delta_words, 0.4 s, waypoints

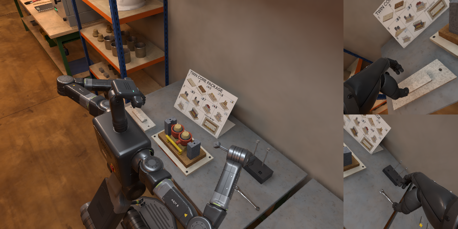R 301 1021 730, 0 100 0, 61 0 79, 50, tips 15 14 124, 23 79 126, 6 80 126, -10 40 66, -22 39 59. L -228 1204 1361, 0 100 0, -82 0 -58, 49, tips 15 -15 124, 24 -78 125, 7 -79 125, -10 -40 66, -21 -39 59. Base. Camera 2185, 0 69 72, 100 0 0

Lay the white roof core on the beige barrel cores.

R right 0 tipaway 0 close 1t500500500i500500500m500500500r500500500l501501500 L left 2 down 91 near 1 tipaway 0 open 1t500500500i500500500m500500500r500500500l500500500 B500500500
